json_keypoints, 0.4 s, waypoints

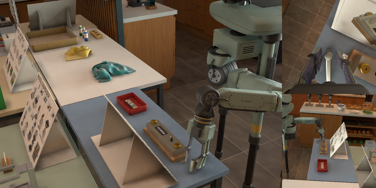R 522 346 846, 26 18 -95, 56 -83 0, 42. Base. Camera 951 1171 1621, -24 -85 -47, -95 29 -4
{"arm": {"points": [490.8, 324.4, 960.2, 504.4, 371.8, 846.5, 539.3, 320.5, 846.2]}, "base": [0.0, 0.0, 0.000]}

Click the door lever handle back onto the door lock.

{"arm": {"points": [493.6, 326.3, 949.5, 507.3, 373.8, 835.8, 542.1, 322.5, 835.5]}}
